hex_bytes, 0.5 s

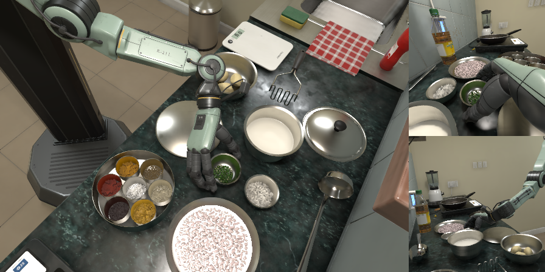R 96 676 300, 48 74 -48, -61 -11 -79, 105, tips 19 -6 149, 27 118 150, 5 118 150, -16 119 145. Camera 1610, 6 86 51, 100 -7 0

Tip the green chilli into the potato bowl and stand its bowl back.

7F47FF81B8008008002177FF8378018007DF7FD8007DB8008017CC7FF
